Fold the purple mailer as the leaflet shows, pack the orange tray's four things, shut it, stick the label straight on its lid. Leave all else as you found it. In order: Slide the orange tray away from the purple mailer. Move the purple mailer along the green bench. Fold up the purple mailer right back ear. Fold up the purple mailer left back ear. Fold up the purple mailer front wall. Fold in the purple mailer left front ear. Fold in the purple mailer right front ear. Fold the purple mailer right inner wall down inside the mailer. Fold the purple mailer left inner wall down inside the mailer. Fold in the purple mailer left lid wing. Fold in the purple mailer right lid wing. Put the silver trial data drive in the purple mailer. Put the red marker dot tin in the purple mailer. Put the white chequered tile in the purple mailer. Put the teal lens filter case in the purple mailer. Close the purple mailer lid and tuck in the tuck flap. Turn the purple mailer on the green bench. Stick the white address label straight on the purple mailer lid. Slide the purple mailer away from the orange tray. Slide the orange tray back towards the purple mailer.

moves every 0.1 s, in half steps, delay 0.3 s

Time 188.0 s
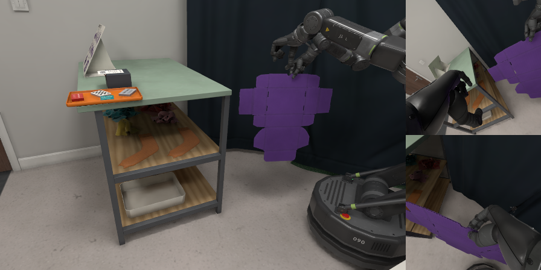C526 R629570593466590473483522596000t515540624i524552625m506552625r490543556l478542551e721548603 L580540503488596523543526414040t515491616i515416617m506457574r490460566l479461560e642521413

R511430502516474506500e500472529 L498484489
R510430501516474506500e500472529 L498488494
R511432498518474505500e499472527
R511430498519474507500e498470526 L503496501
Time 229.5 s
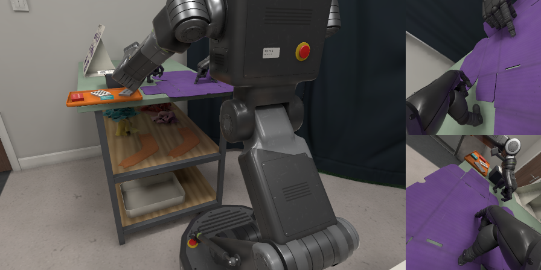C526 R506577573499600500406499467072t516486622i515603625m506544574r490540566l479539559e591531540 L440577573498595531447526419029t516483607i516422608m506457574r490460566l479461560e439545464

L499498503
hold
Rt499504501i501505498
hold
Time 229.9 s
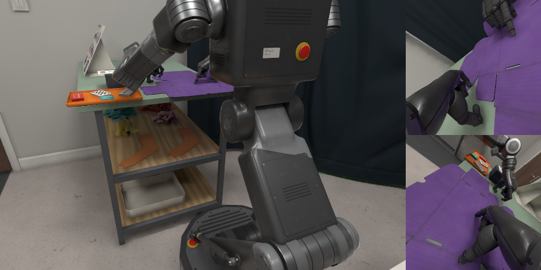C526 R506577573499600501405500467073t516487623i515605624m506544574r490540566l479539559e591531540 L440577573498595531447526419029t516483607i516422608m506457574r490460566l479461560e439545465

L500506500
Rt499505502 L503518501
Ri500504499 L508522504500502500500
L512512507
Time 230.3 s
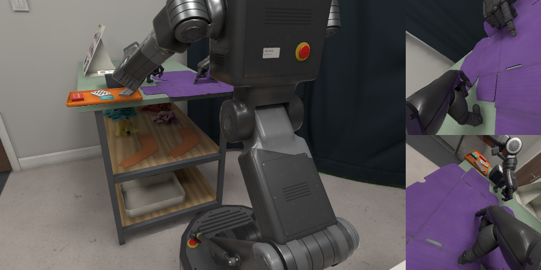C526 R506577573500600501405500467074t515486622i515607623m506544574r490540566l479539559e591531540 L440577573498595531447526419029t516483607i516422608m506457574r490460566l479461560e439545465

Rt499506501 L516508506
L520508508
Ri501502499 L517508508
Rt499507502i501501500
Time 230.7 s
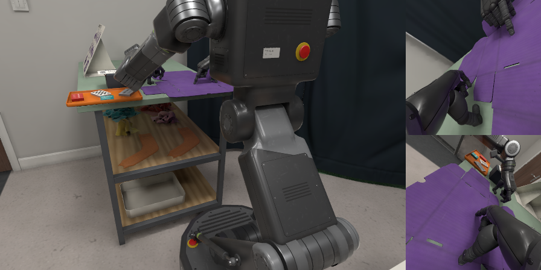C526 R506577573500600501405500467074t515487623i515607623m506544574r490540566l479539559e591531540 L441579574498595532447526419029t515483607i516422608m506457574r490460566l479461560e440545466

L508502502t503500500
Rt499506501i501500500 L507494503e495496496
Rt499506501i501499500 L507484503t504500500
L508476502
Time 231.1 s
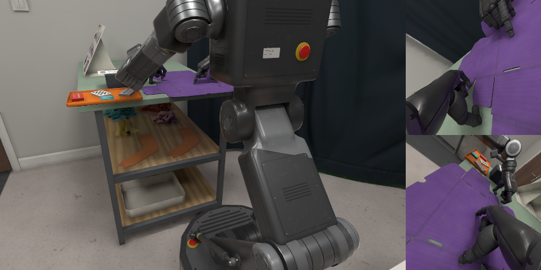C526 R506577573500600501405501467074t515487622i515608622m506544574r490540566l479539559e591531540 L443579575498595531447525419029t514484607i516422608m506457574r490460566l479461560e441545466

L512470504t505499500
Ri500497501 L516466506t505499499
L523462509t505498499
Ri500495502 L531460511
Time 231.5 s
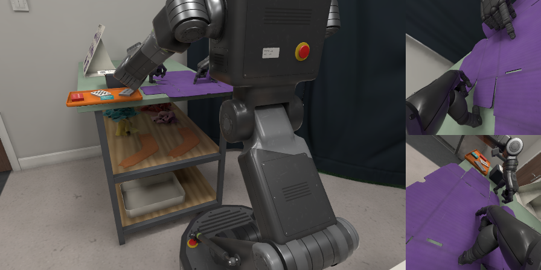C526 R506577573500600501405501467075t516487622i516609622m506544574r490540566l479539559e591531540 L443577575498595531446525419030t514485607i516422608m506457574r490460566l479461560e440544466

Ri500493503 L539462515t505497499
Ri501491503 L548468519
Ri501489503 L555476521t505498499
Ri501489503 L557488525
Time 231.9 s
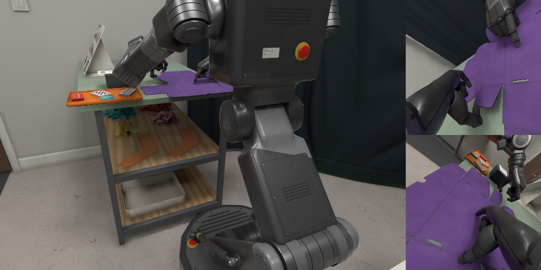C526 R506577573500600501405501467074t515487622i515608622m506544574r490540566l479539559e591531540 L446569576498595531446525419030t515485607i516422608m506457574r490460566l479461560e439542468

Ri501488503 L557502525
Ri501487504 L553512523
Ri502485504 L549520520t503503501
L548528519t502505501
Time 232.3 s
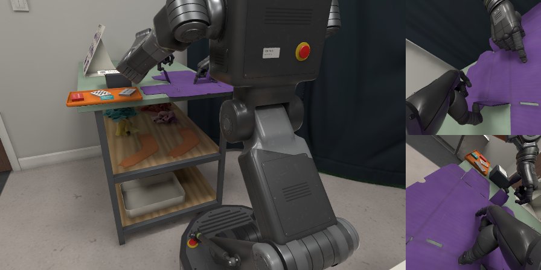C526 R506577573500600501405500467074t515487622i515606623m506544574r490540566l479539559e591531540 L455562580498595532446526420026t517481606i516422608m506457574r490460566l479461560e442540472

L541524519502500496500t500504501
Rt498506501 L530524514501502494500
L524526508499504491500t498502500
Ri501486503 L522530507501506490500t498501500
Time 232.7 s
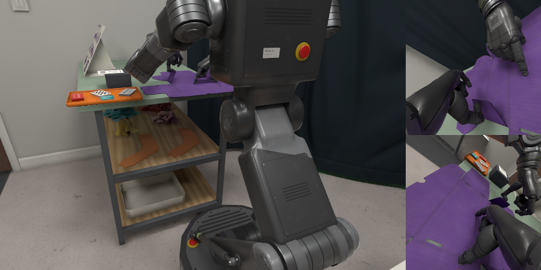C526 R506577573499600501405500467073t515486622i516606624m506544574r490540566l479539559e591531540 L466565584498595531446525419028t520483606i516422608m506457574r490460566l479461560e447541476

L519532507501506490500t498500500
L516534506499506491500t498500500
Ri500486503 L511526505499504491500
Rt497506501 L506512501
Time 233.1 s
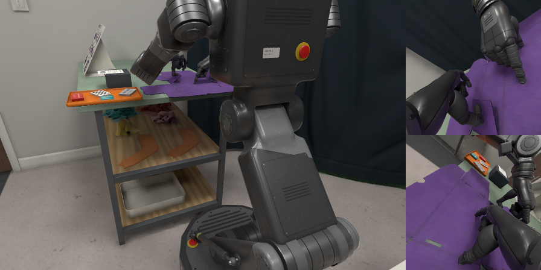C526 R506577573499600501405499467073t515486622i516605624m506544574r490540566l479539559e591531540 L472571587505595531446528421030t518485607i516422608m506457574r490460566l479461560e451543478

L492484496t499499500
L479452490
L464432485t500499499
L456442481
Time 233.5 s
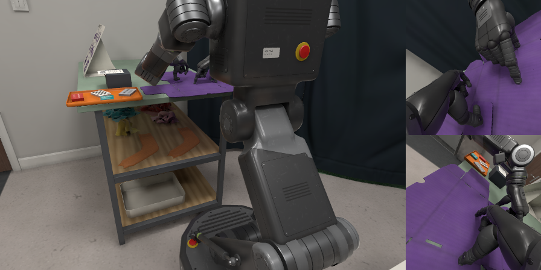C526 R506577573499600500405499467073t515486622i515605624m506544574r490540566l479539559e591531540 L474576588511595530445531422030t516485607i516422608m506457574r490460566l479461560e454544480

L455458479
L456460481
L466468484t500501500
L483484492
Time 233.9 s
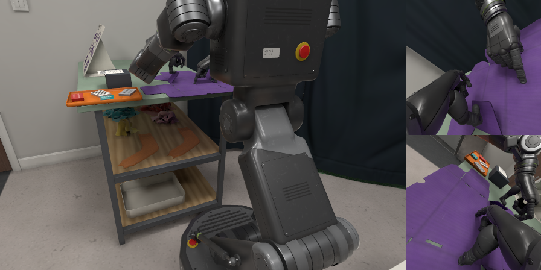C526 R506577573499600500406499467073t515486622i515604624m506544574r490540566l479539559e591531540 L467565585511595530445531422029t516483607i516422608m506457574r490460566l479461560e449541478

hold
hold
Ri501487503
hold
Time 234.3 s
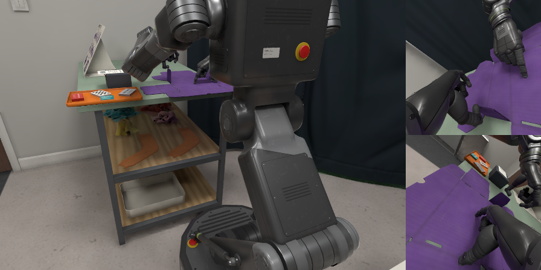C526 R506577573499600500406499467073t515486622i515604624m506544574r490540566l479539559e591531540 L461559582511595530445531422029t516483607i516422608m506457574r490460566l479461560e444539475

L500500500
hold
hold
hold
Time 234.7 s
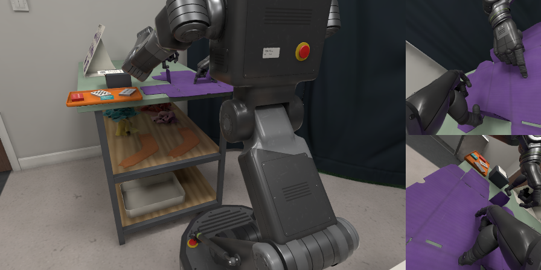C526 R506577573499600500405499467073t515486622i515604624m506544574r490540566l479539559e591531540 L461560582511595530445531422029t516484607i516422608m506457574r490460566l479461560e444539476

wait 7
Rt498507501
L501496483500498500500
L498488442499490498500
Ri501487503 L497478404497480499500e445532409
Rt498506501 L495472383496476498500
L502474376498476497500
L526488383498476497500
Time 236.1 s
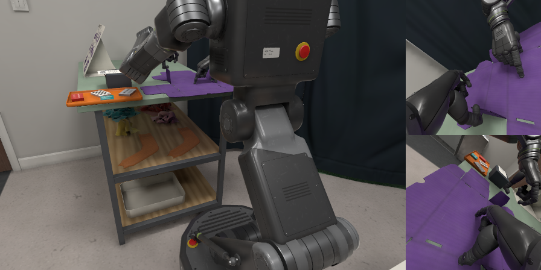C526 R506577573499600500405499467073t515486622i516604624m506544574r490540566l479539559e591531540 L460559577510595530448531420029t516484607i516422608m506457574r490460566l479461560e441542470

L556504396495476496500
L584522416495476496500
L602534433495474496500
L612540441495474496500
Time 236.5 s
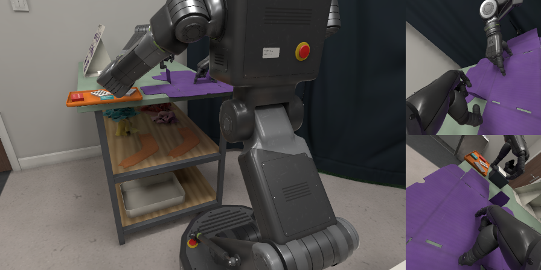C526 R506577573499600500405499467073t515486622i515604624m506544574r490540566l479539559e591531540 L461554552506595531463531412029t516484607i516422608m506457574r490460566l479461560e431547448

L610540445496476498500
L609544443496476498500
L599552447496476498500
L568578465496476498500
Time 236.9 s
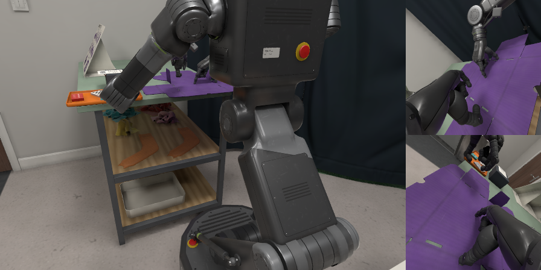C526 R506577573499600500405499467073t515486622i515604624m506544574r490540566l479539559e591531540 L481561536503596529481529406029t516484607i516422608m506457574r490460566l479461560e438558441

L537598483496476498500
Ri502487503 L513570494497484499500
L503526498
Rt500506501
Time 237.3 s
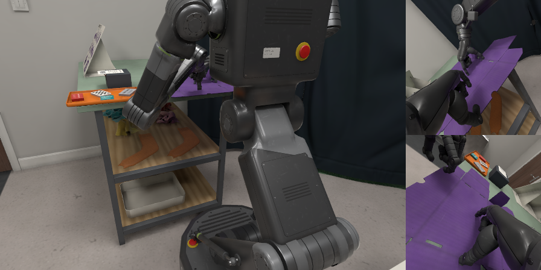C526 R506577573499600501405499467072t514487622i515604624m506544574r490540566l479539559e591531540 L501573525500596527499527404029t516484607i516422608m506457574r490460566l479461560e455571436

hold
hold
hold
L499500503
L498500504
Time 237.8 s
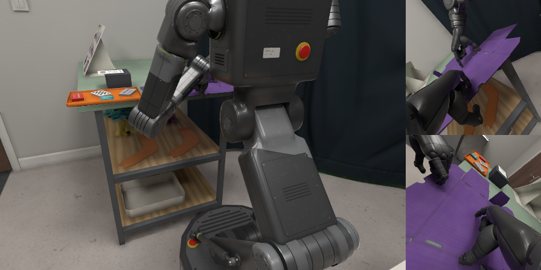C526 R506577573499600501405499467072t515487622i515604624m506544574r490540566l479539559e591531540 L502582524498597526506526404029t516484607i516422608m506457574r490460566l479461560e459573431

hold
hold
hold
Rt500505501
Li499500500
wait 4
Rt501505501 L497506507
L496510512i500501500
L492510517
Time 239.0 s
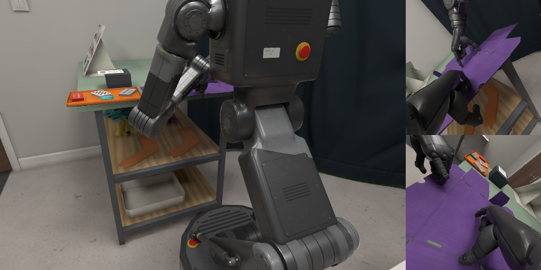C526 R506577573499600501405499467072t515487622i515604624m506544574r490540566l479539559e591531540 L502582524498597526506526404029t516484607i516422608m506457574r490460566l479461560e459573432

L491508523i499498501
L488506525
L488504525i499496503
L490498518i499496503
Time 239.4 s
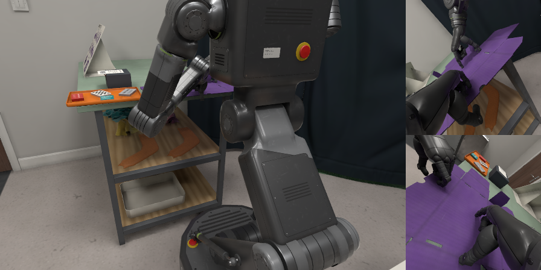C526 R506577573499600501405499467072t514487622i515604624m506544574r490540566l479539559e591531540 L501583526499596527506527404027t516484607i517426605m506457574r490460566l479461560e459573432

L493492512t500499500i499495503
L493484512
L493478512i499498501
L494470513i500501499
